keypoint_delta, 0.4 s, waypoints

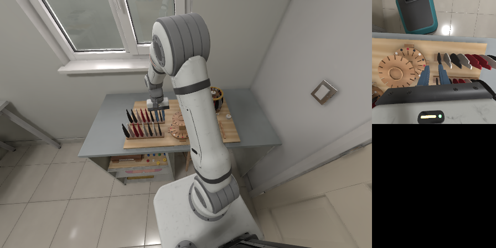R -145 578 499, 1 99 -16, -98 -2 -20, 22. Base. Head -20 52. Camera 760, 0 78 62, 100 0 0

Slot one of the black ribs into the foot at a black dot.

R480512496495499488502500500
